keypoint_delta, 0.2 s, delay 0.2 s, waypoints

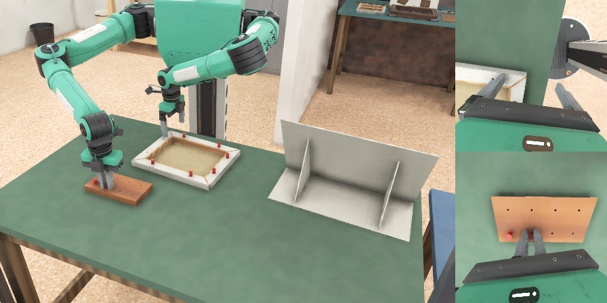R -354 752 973, 0 100 0, 98 0 -19, 12. L -190 747 1348, 1 100 4, 44 -4 90, 110. Base. Camera 784, 2 54 84, 100 -3 0

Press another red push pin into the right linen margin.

R501486501511500497487500502 L499503498505497508502503499 B500500500
